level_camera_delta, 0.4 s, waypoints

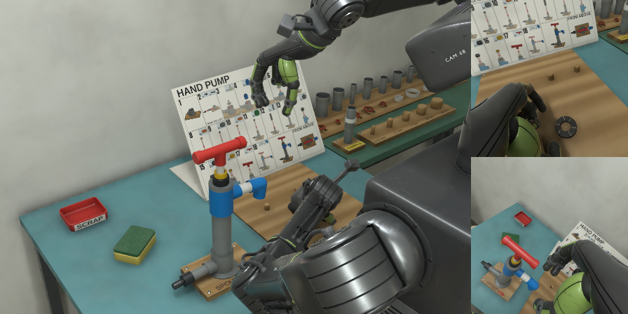R 69 477 946, -5 99 -12, -70 5 71, 42, tips 15 18 124, 24 75 126, 7 75 125, -10 40 66, -21 40 59. L 203 875 1136, 37 89 27, 59 0 -81, 29, tips 16 -17 107, 16 -77 108, 6 -43 74, -10 -40 66, -22 -39 60. Base. Camera 902, 0 53 85, 100 0 0

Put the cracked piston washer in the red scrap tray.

R500500501500500500501t500500500i500500500r500500500l500500500 L519523515500500500501t500500500i500500500m500500500r500500500l500500499 B500500500
